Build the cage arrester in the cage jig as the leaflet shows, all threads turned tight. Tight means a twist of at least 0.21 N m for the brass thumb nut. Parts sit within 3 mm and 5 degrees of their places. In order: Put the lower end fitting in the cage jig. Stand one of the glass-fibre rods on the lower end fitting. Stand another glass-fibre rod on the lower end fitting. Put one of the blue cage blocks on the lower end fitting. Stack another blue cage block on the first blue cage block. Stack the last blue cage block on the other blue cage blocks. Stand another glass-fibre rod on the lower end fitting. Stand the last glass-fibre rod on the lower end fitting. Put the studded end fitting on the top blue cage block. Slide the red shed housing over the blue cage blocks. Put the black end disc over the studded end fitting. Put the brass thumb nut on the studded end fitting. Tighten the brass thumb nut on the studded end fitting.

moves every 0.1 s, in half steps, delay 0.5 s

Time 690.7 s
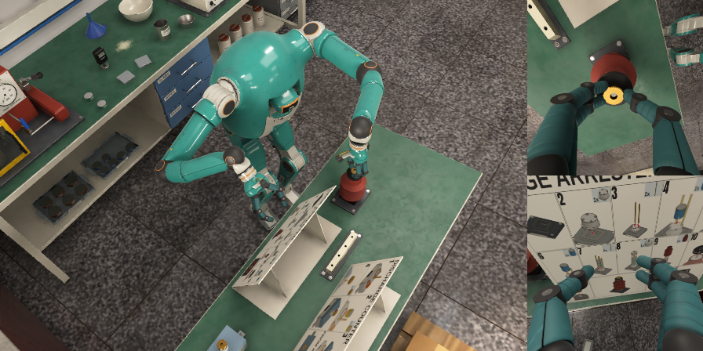C556 R481835442557564448433500426059t500461645i512538647m488537646e382832484 L549836481498600498468501595021t500519645i512483646m488480646e567793554

L501500498500574500500
L500500500500548500500
L502500501500536500500
L501500498500532500500
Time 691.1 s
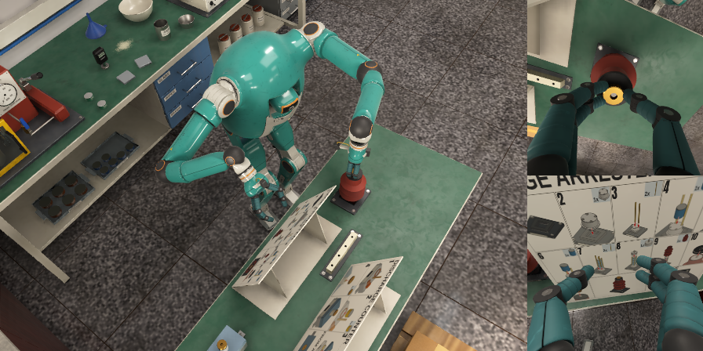C556 R481835442557564449433500426059t500461645i512538647m488537646e382832484 L549837481498600498535503594020t500519645i512483646m488480646e568793554

L501500498500530500500
L500500500500532500500
L500500500500532500500e499494502
L501500498500532500500
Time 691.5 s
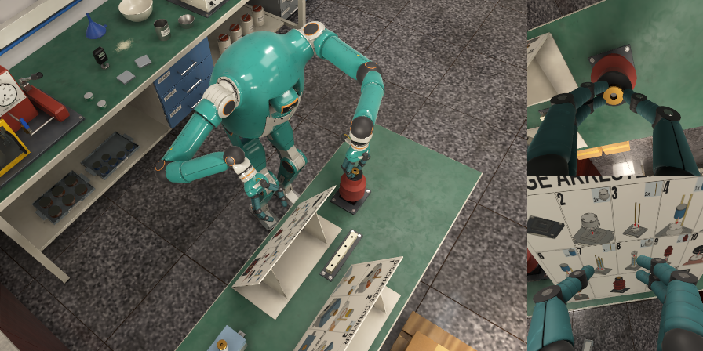C556 R481835442557564448433500426059t500461645i512538647m488537646e382832484 L549837481498600498585503553020t500519645i512483646m488480646e568793554

L501500498500532500500
L502502501502530501500
L500500500502532501500
L500500500500532500500
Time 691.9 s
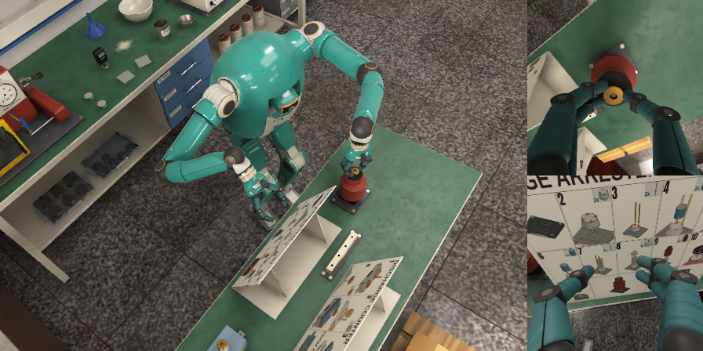C556 R481835442557564448433500426059t500461645i512538647m488537646e382832484 L550837481498600498595503531020t500519645i512483646m488480646e568794554

L500500500500532500500
L500500500500532500500
L501500498500530500500
L501500498500530500500
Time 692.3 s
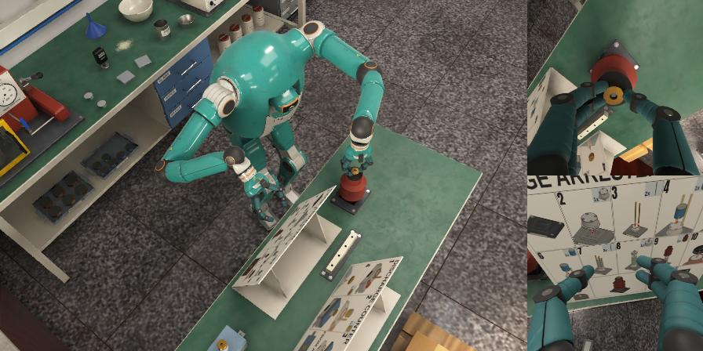C556 R481835442557564448433500426059t500461645i512538647m488537646e382832484 L550837481498600498600502508020t500519645i512483646m488480646e567793554

L500500500500532500500
L500500500500532500500
L500500500500532500500
L501500498500532500500
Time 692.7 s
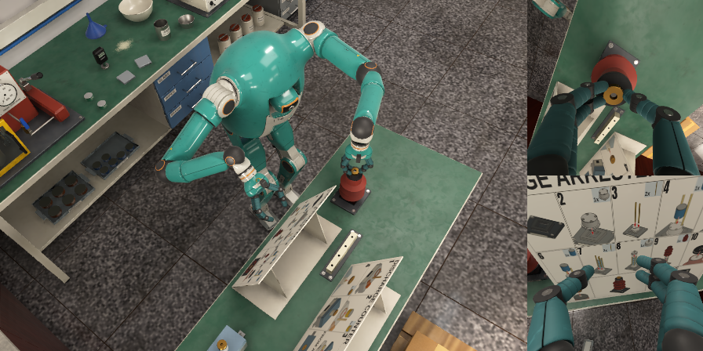C556 R481835442557564449433500426059t500461645i512538647m488537646e382832484 L550837481498600498599502484020t500519645i512483646m488480646e567793554

L501500498500532500500
L500500500500532500500
L500500500500524500500e502492501
L500500500500516500500
